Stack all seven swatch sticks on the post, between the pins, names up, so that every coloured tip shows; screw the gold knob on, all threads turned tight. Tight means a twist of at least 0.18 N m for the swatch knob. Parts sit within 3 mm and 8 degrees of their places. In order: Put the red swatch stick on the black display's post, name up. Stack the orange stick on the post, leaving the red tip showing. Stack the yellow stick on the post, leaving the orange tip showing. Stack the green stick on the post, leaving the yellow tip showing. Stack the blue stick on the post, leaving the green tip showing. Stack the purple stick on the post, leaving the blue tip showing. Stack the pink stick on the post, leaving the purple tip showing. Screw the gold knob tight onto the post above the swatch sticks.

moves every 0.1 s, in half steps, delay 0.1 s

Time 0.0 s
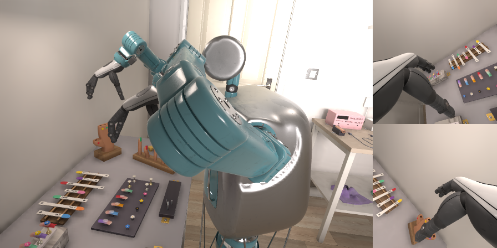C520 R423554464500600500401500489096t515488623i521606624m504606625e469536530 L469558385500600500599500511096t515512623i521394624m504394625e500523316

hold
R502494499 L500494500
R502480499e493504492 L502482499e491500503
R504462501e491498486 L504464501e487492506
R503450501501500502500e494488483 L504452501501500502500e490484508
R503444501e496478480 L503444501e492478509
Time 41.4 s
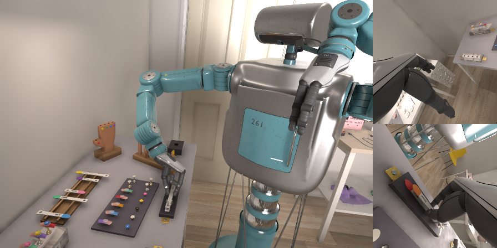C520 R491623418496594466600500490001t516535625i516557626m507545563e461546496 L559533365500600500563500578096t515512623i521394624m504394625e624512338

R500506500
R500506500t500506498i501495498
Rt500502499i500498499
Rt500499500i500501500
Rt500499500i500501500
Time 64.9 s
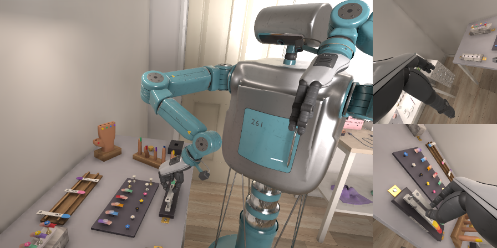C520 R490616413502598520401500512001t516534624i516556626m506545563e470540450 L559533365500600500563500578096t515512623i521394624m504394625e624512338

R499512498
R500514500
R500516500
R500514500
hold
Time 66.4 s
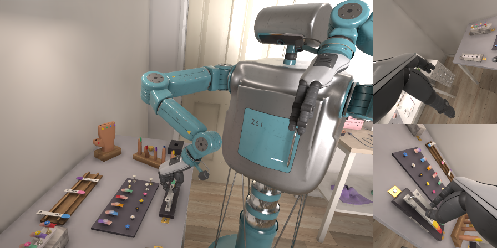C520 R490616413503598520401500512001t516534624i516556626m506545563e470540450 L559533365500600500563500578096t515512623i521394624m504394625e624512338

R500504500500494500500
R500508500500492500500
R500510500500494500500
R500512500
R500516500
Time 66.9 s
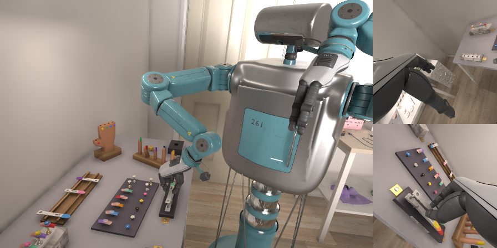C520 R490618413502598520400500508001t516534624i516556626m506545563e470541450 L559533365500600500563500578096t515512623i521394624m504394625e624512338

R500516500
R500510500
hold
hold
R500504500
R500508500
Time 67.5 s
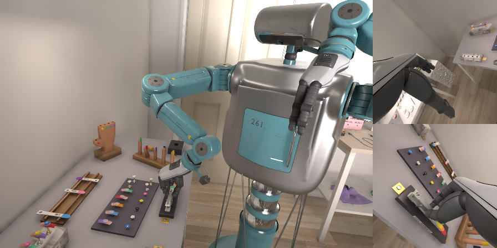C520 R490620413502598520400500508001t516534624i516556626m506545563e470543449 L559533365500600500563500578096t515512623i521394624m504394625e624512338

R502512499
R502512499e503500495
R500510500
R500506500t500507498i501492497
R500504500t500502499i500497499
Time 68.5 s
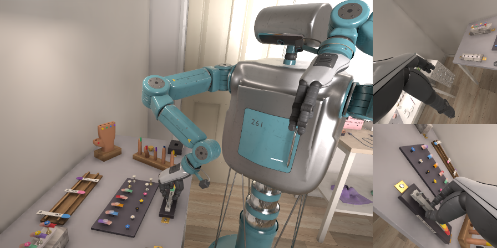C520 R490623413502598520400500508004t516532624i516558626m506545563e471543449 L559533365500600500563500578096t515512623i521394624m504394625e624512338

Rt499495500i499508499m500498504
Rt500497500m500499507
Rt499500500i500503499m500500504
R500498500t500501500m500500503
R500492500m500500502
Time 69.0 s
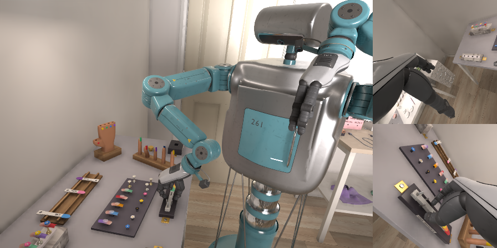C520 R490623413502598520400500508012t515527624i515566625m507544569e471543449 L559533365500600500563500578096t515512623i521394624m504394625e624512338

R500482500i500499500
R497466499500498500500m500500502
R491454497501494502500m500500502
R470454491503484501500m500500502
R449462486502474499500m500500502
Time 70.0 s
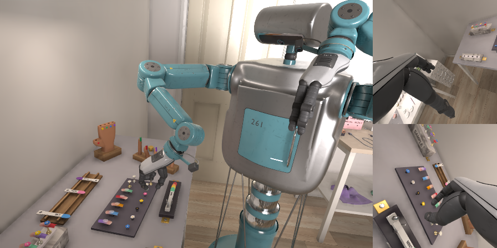C520 R471611407494597522403500475011t515528624i515565625m507543574e465530460 L559533365500600500563500578096t515512623i521394624m504394625e624512338

R432500480503464501500
R432500480503464503500
R434500480503462503500
R434500480503462501500e494490525
R432500480501464502500e494494525
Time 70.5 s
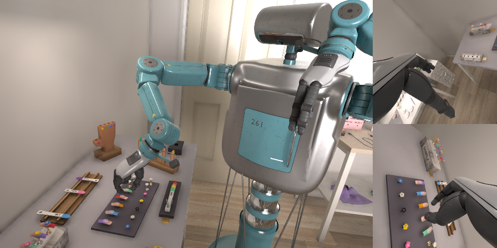C520 R455611402486596522415500447011t515528624i515565625m507544575e462529466 L559533365500600500563500578096t515512623i521394624m504394625e624512338

R432498480501464502500e492510528
R432500480503464503500e494516525
R432500480501464504500e497508516
R433500482501464504500
R433502482501464504500
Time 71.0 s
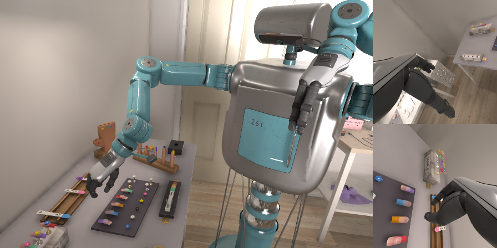C520 R435611396476596518440500420011t515528624i515565625m507544575e461530472 L559533365500600500563500578096t515512623i521394624m504394625e624511338

R433502482501464502500
R434500480501462502500e501514491
R434500480501462504500e503520484
R439504482501466504500
R442506484501470504500
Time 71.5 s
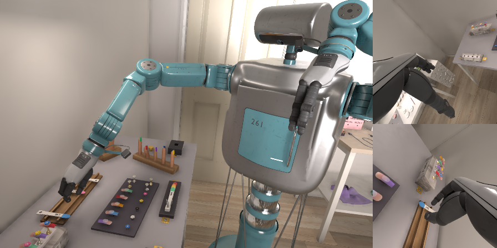C520 R417611391470595510469500405011t515528624i515565625m507544575e462534468 L559533365500600500563500578096t515512623i521394624m504394625e624512338

R449512486499472504500
R456524489499476504500
R470530493499484504500
R486528496501492502500
R496516499501496502500
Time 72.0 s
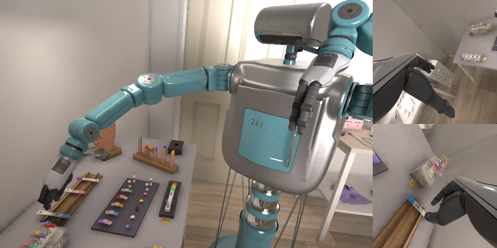C520 R406616387466594504488500401011t515528624i515565625m507544575e465545462 L559533365500600500563500578096t515512623i521394624m504394625e624512338

hold
R498500501
hold
hold
R506506500
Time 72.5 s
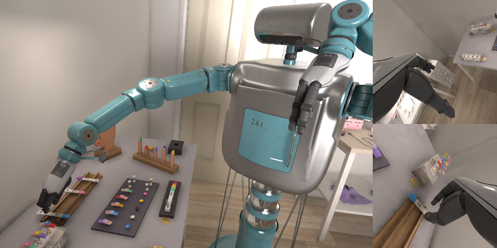C520 R405618387465594503490500401011t515528624i515565625m507544575e466547461 L559533365500600500563500578096t515512623i521394624m504394625e624512338

R510514499499500498500
R508522499
R506528500
R504526501
R503520501
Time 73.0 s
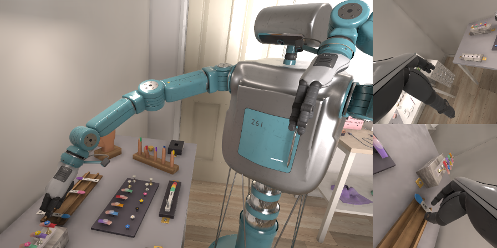C520 R407623387466594503489500401011t515528624i515565625m507544575e467551460 L559533365500600500563500578096t515512623i521394624m504394625e624512338

R500510500
hold
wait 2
Rt500501500
Rt500505499i500496499m500500498
Rt500502500i500499500m499500500
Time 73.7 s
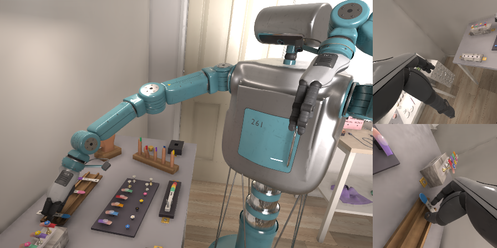C520 R408625387466594503490500401010t515529624i515565625m507544574e468552459 L559533365500600500563500578096t515512623i521394624m504394625e624512338

Rt500502500i500499500
Rt501505499i501496499m500500498
Rt500499500i500501500m500500501
Rt500503499i500497499m500500499
Rt499499501i499502501m500500501
Rt500503501i500499501
Ri500499501m500500501
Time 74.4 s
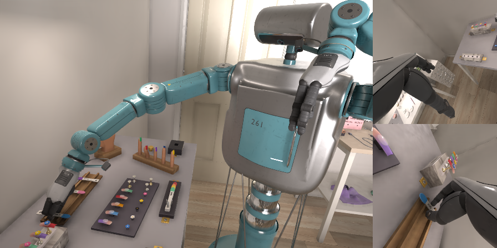C520 R408625387466594503490500401005t515533624i515563625m506544573e468552459 L559533365500600500563500578096t515512623i521394624m504394625e624512338

Rt500505500i500496500
Rt500506500i500495500
Ri501495500
Rt500503499i500497499
Rt501506497i501494497m500500498
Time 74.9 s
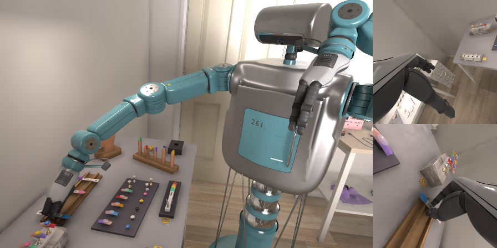C520 R408625387466594503490500401001t515536625i516560626m506544574e468552459 L559533365500600500563500578096t515512623i521394624m504394625e624512338

Rt501508497i501492497m500500497
Rt501509497
Ri501492498m500500497
Rm500500497
Rm500500497
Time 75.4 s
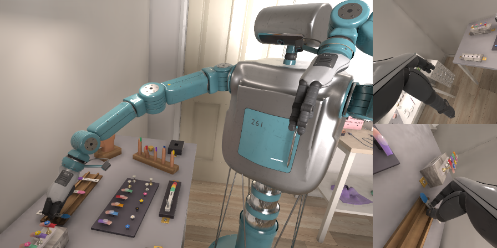C520 R408625387466594503490500401000t515537624i516559625m506544571e468552459 L559533365500600500563500578096t515512623i521394624m504394625e624512338

hold
R500496500m500500497
R500488500503500501500
R502474499
R504458501500498500500m500500497
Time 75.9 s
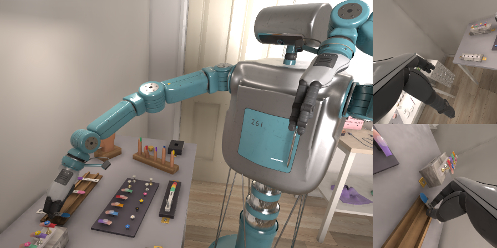C520 R408623387466594504490501401000t515537624i516559625m506544567e467551460 L559533365500600500563500578096t515512623i521394624m504394625e624512338

R516450505500492500500e479452537
R538450513500480500500e476446554
R554460518500470500500m500501498
R564476521499466498500
R568490521499464498500
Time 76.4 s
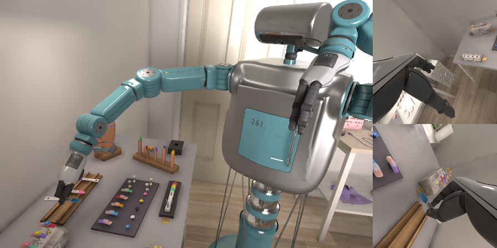C520 R416612390465594498506500400000t515537624i516559625m507545564e462539471 L559533365500600500563500578096t515512623i521394624m504394625e624511338

R568498521499462498500
R568500521502462499500
R566502520502462499500
R566500520499464498500
R566500522499464498500
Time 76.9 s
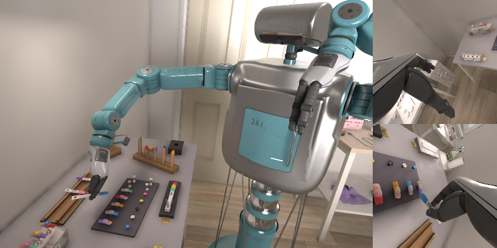C520 R436611396468594486542501409000t515537624i516559625m507545563e460540486 L559533365500600500563500578096t515512623i521394624m504394625e624511338

R566500522500464500500e499500530
R566502520500462500500e500498519
R566502520501462497500e502502518
R566500520501464497500
R568500520502464499500
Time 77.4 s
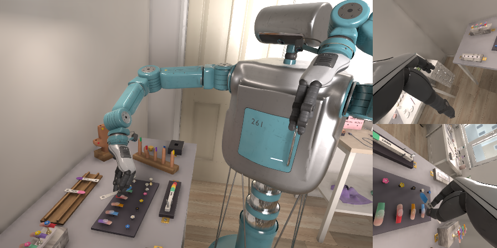C520 R454611401475594477570501428000t515537624i516559625m507545563e460540493 L559533365500600500563500578096t515512623i521394624m504394625e624511338

R566500520500464500500
R566500520499464498500
R566500520499462498500
R566500520502462499500
R563502519502464499500
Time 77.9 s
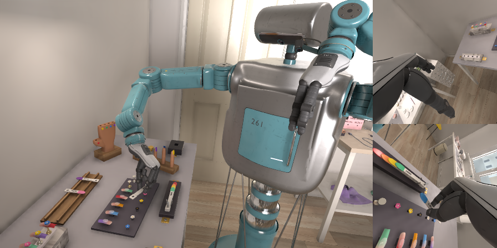C520 R470611406483594470588500453000t515537624i516559625m507545563e461541495 L559533365500600500563500578096t515512623i521394624m504394625e624511338

R565502518500464500500e499498496
R566504520499464498500
R559508518499466498500
R549518515502472499500
R535522509502480499500
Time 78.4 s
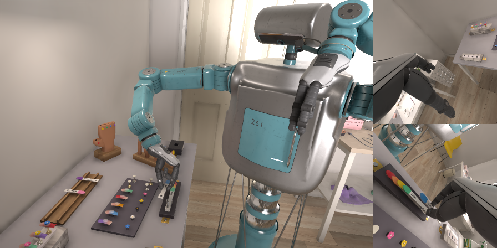C520 R488613411494594466599500485000t515537624i516559625m507545563e461543494 L559533365500600500563500578096t515512623i521394624m504394625e624512338

R518520504500490500500
R507514502500496500500
hold
hold
hold
R498504501500502500500
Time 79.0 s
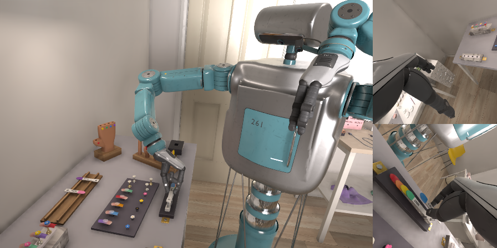C520 R491616412496594466599500490000t515537624i516559625m507545563e461544492 L559533365500600500563500578096t515512623i521394624m504394625e624512338

R497508503499504498500
R497512503
R498512501
R500514500
R500514500
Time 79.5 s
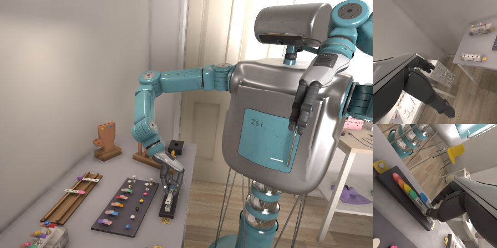C520 R490619412497594466599499488000t515537624i516559625m507545563e461546493 L559533365500600500563500578096t515512623i521394624m504394625e624512338

R500510500
hold
hold
hold
R500504500499500503500
R503508501
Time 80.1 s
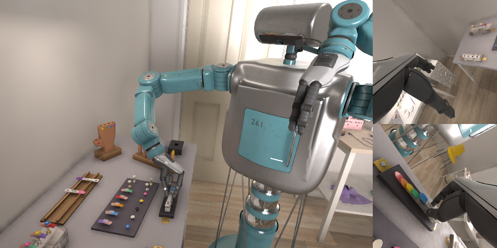C520 R490621412496594466599500488000t515537624i516559625m507545563e461546492 L559533365500600500563500578096t515512623i521394624m504394625e624512338

R503510501
R500510500
R500508500
R500506500t501506498i501494498
Rt500502499i500498499
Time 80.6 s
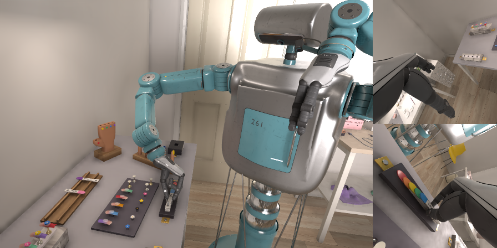C520 R490623412496594466599500488000t515537624i516559625m507545563e461547492 L559533365500600500563500578096t515512623i521394624m504394625e624512338

Rt500499500i500501500
Rt500499500i500502500
Rt500498500i500502500
Rt500497500i500502500
Rt500493500i499505500m500500502
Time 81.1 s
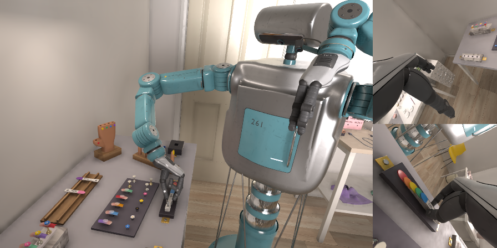C520 R490623412495594466599500488004t515534624i516562625m507545563e461547492 L559533365500600500563500578096t515512623i521394624m504394625e624512338

Rt500494500i499504500m500501504
Ri500502500m500499505
Rm500498507
R500498500m500498506
R500492500m500499505
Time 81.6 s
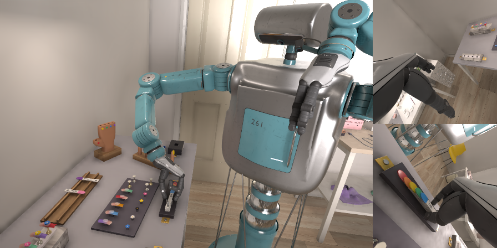C520 R490623412496594466599500488011t515529624i516565625m507543571e461547492 L559533365500600500563500578096t515512623i521394624m504394625e624512338

R498482501
R496466501500502500500m500500502e496478508
R490454501502506499500
R470454506504518499500
R451464512506528498500
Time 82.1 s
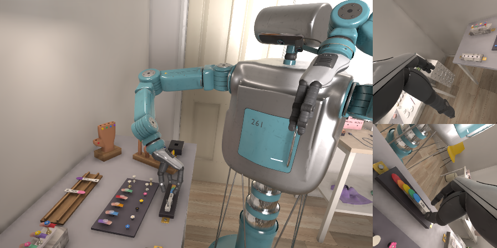C520 R487614413494594467598501482010t515528624i516565625m507543574e461542496 L559533365500600500563500578096t515512623i521394624m504394625e624512338

R440478516508534497500
R436490517508536497500
R436498517507536496500
R436500515507536496500
R436500515507536496500
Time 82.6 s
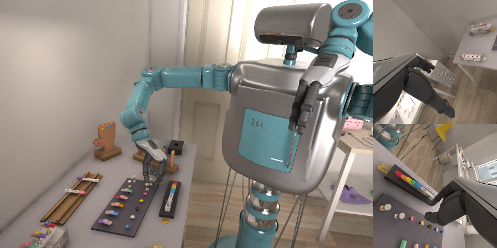C520 R471611417488596477588500452010t515528624i516565625m507543574e462540503 L559533365500600500563500578096t515512623i521394624m504394625e624512338

R436500515507536496500e503488516
R436500515507538496500
R436498515505536496500
R436500517505536496500
R436500517504536494500
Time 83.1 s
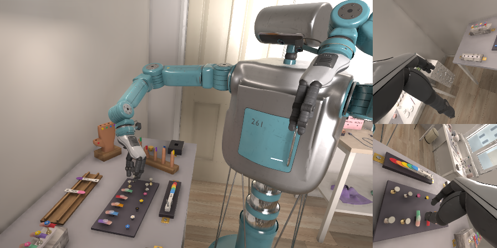C520 R453611422486598487567500426010t515528624i516565625m507543574e462538507 L559533365500600500563500578096t515512623i521394624m504394625e624511338

R436500515506536494500
R436500515506536494500
R436500515504536494500
R434500518502536493500
R434500518502536493500
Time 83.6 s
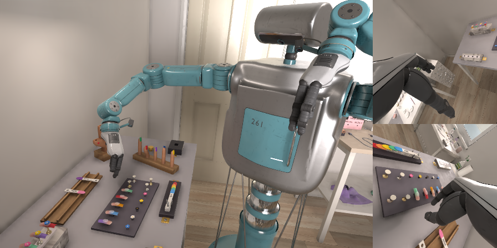C520 R436611427490599495539500408010t515528624i516565625m507543574e463539507 L559533365500600500563500578096t515512623i521394624m504394625e624511338

R434500516502536493500
R436500515502536493500e496496487
R436500517502536493500
R434504516502536493500
R436512517500534494500
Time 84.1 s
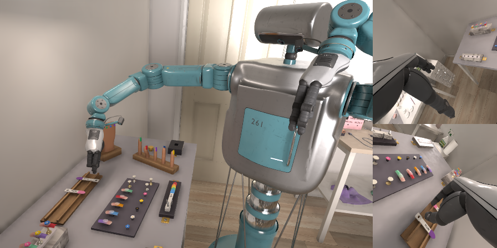C520 R419611431496600499506500400010t515528624i516565625m507543574e462539504 L559533365500600500563500578096t515512623i521394624m504394625e624511338

R446522514500530494500
R460528511501524496500
R477528506499512498500
R491520503500504500500
R498510501
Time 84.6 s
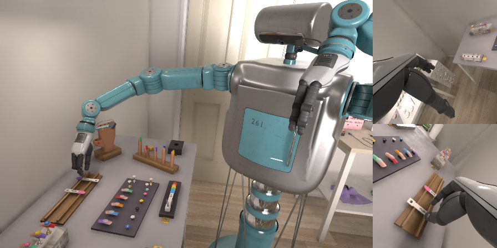C520 R410617433500600499489499401010t515528624i516565625m507543574e461543499 L559533365500600500563500578096t515512623i521394624m504394625e624511338

R500504500
hold
hold
R504506501
R508512499
R511520501
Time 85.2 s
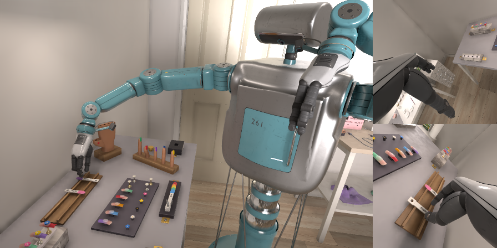C520 R410618433500600500489500401010t515528624i516565625m507543574e461543498 L559533365500600500563500578096t515512623i521394624m504394625e624511338

R508526499
R504526499
R502520499
R500510500
hold
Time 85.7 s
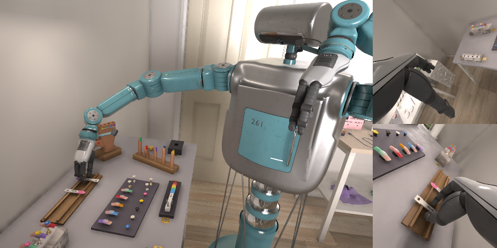C520 R412624433500600500489500401010t515528624i516565625m507543574e462546498 L559533365500600500563500578096t515512623i521394624m504394625e624511338

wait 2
Rt500502500i500498500
R500500500t500506499i500494499m500500499
Rt500501500i500499500m499500500
Rt500505499i500496499m500500499
Rt500502501i500497501m500500501
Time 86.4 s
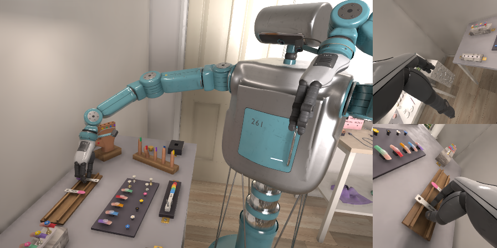C520 R412624433500600500489500401006t515532624i516562625m506543573e462546498 L559533365500600500563500578096t515512623i521394624m504394625e624511338

Rt500503500
Rt500503501i500497501
Rt500504500i501494500
Rt500501500i501496499
Rt500505498i501493497m500500499
